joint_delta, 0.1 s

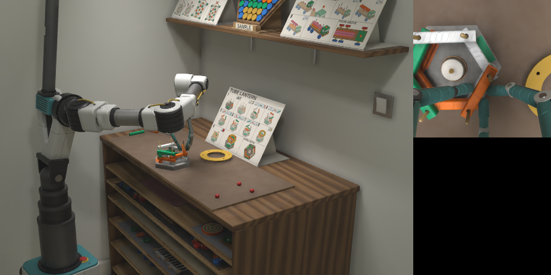R joints 109 66 -91 105 -84 98 -106, 499 -299 84, 0 0 -100, 82 -57 0, 17, tips 0 -21 200, 11 7 198, -8 8 199. Torso joints 246. Base. Camera -819 -2055 863, 60 73 -32, 77 -63 0

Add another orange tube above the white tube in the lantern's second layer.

R521490515488517531502518t500493500i510505501m487505501 B500500500
